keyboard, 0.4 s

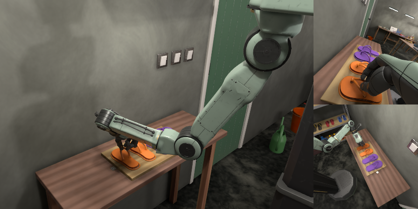R -116 724 1042, -14 97 21, 82 0 57, 6, tips 19 44 149, 31 69 150, 8 69 150, -13 48 79. Camera 1616, 2 43 90, 100 -5 0

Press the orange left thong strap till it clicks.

> f24 x1
